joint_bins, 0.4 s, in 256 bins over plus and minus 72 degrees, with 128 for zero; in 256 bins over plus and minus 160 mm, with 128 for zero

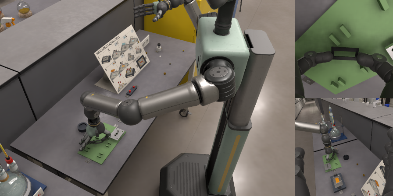R joints -14 44 69 133 -72 34 171, 401 -340 495, 66 74 -7, 74 -67 -5, 126, tips 0 -75 145, 23 74 147, 0 74 147, -23 74 147. L joints 76 20 -99 61 -71 -5 154, 610 165 18, 0 0 -100, -92 -39 0, 34, tips 0 28 129, 23 -89 140, 0 -24 130, -23 -93 138. Torso joints 795. Base. Camera 284 1030 1146, 6 -74 -67, -100 -8 0

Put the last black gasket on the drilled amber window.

128 128 128 128 128 128 128 255 128 128 128 128 128 128 128 128 128 128 128 128 129 128 128 129 127 128 128 39 128 128 128 128 128 128 128 128 128 128 128 128 128 128 128 128
